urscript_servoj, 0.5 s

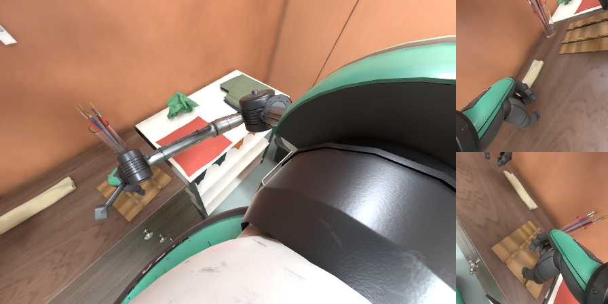R joints 57 29 -86 111 26 -67 59, 403 46 240, 0 1 -100, 88 48 1, 43, tips 15 18 124, 21 76 125, 4 76 125, -13 77 121, -28 79 109. L joints 20 72 -30 93 88 -45 -25, 477 393 258, 0 0 -100, -87 49 1, 23, tips 15 -28 124, 21 -66 125, 4 -66 125, -13 -65 122, -28 -68 109. Torso joints 355. Base. Head -43 54. Camera 66 -52 733, 40 -40 -83, -68 -73 2
servoj([0.9914, 0.5038, -1.4933, 1.9311, 0.4501, -1.1702, 1.0328]) # right
rq_move(140) # right
set_thumb([0.015, 0.018, 0.124]) # right
set_index([0.021, 0.076, 0.125]) # right
set_middle([0.004, 0.076, 0.125]) # right
set_ring([-0.013, 0.077, 0.121]) # right
set_little([-0.028, 0.079, 0.109]) # right
servoj([0.3409, 1.2639, -0.5302, 1.6172, 1.5277, -0.7877, -0.4417]) # left
rq_move(195) # left
set_thumb([0.015, -0.028, 0.124]) # left
set_index([0.021, -0.066, 0.125]) # left
set_middle([0.004, -0.066, 0.125]) # left
set_ring([-0.013, -0.065, 0.122]) # left
set_little([-0.028, -0.068, 0.109]) # left
set_torso([0.355])
set_base([0.000, 0.000, 0.0000])
set_head([-0.7506, 0.9488])

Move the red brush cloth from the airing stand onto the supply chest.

servoj([0.9921, 0.4963, -1.4944, 1.9259, 0.4493, -1.1743, 1.0329]) # right
set_thumb([0.015, 0.018, 0.125]) # right
set_index([0.021, 0.076, 0.126]) # right
set_middle([0.004, 0.076, 0.126]) # right
servoj([0.3385, 1.2631, -0.5281, 1.6091, 1.5381, -0.7866, -0.4542]) # left
rq_move(194) # left
set_index([0.021, -0.067, 0.125]) # left
set_middle([0.004, -0.065, 0.125]) # left
set_ring([-0.013, -0.066, 0.122]) # left
set_base([0.000, -0.054, -0.0004])
set_head([-0.7486, 0.9491])
